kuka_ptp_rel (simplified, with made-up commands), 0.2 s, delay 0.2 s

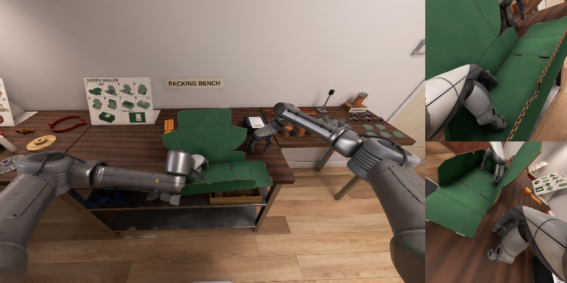R joints 60 48 -54 70 103 -71 -62, 715 -265 819, -1 -6 -100, 6 100 -6, 43, tips 14 21 134, 25 80 135, 7 80 135, -11 81 131. L joints 60 45 -86 119 23 -66 79, 575 43 798, 1 0 -100, -92 40 -1, 85, tips 10 0 134, 25 -101 136, 6 -101 135, -11 -102 131. Torso joints 681. Base. Camera 141 -3 1387, 75 -2 -66, -3 -100 0

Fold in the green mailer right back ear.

R: PTP_REL {A1 -1.11, A2 1.33, A3 0.08, A4 2.73, A5 -0.23, A6 0.84, A7 1.52}
R: GRIP(42.8)
L: PTP_REL {A1 0.08, A2 0.04, A3 -0.12, A4 -0.14, A5 0.07, A6 0.42, A7 -0.50}
L: GRIP(85.4)
L: SET_middle({middle_x -0.3, middle_y -1.1, middle_z 0.6})
